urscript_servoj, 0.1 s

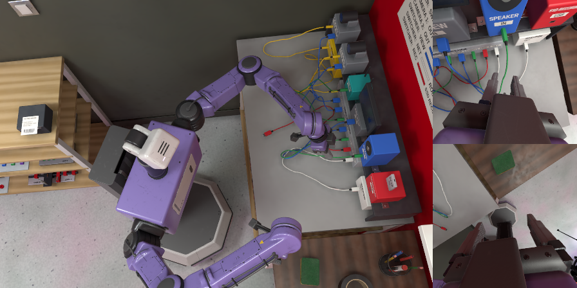R joints 140 25 65 81 92 121 -173, 491 -114 308, 0 0 -100, -1 -100 0, 94. L joints 91 61 105 103 -74 -100 73, 593 290 167, 48 0 -88, 1 -100 1, 30. Torso joints 685. Base. Camera 422 -271 1528, -17 32 -93, 95 30 -7
servoj([2.4446, 0.4376, 1.1296, 1.4070, 1.6079, 2.1056, -3.0128]) # right
rq_move(0) # right
servoj([1.5865, 1.0652, 1.8295, 1.7963, -1.2914, -1.7531, 1.2670]) # left
rq_move(173) # left
set_torso([0.685])
set_base([0.000, 0.000, 0.0000])

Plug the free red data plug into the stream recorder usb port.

servoj([2.4435, 0.4377, 1.1293, 1.4071, 1.6074, 2.1044, -3.0125]) # right
servoj([1.5358, 1.2316, 1.8815, 1.9123, -1.1519, -1.6533, 0.8398]) # left
set_base([0.000, 0.000, 0.0001])
